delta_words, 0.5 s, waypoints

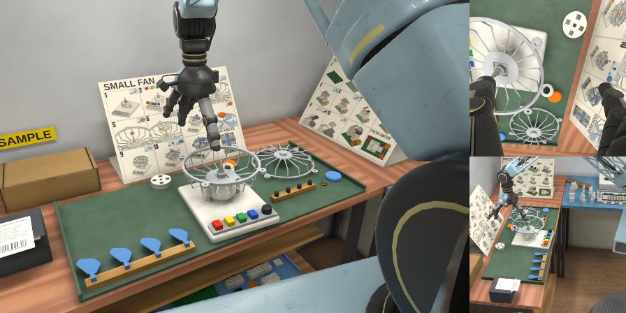R -95 388 890, 0 100 0, -56 0 83, 152, tips 0 -92 176, 30 124 157, 0 90 178, -30 123 159. Camera 566, 1 46 89, 100 -1 0

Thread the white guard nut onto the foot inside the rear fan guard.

R right 17 up 11 away 12 ccw 7 tipright 1 close 18t500513499i500500500m500486499r500502498
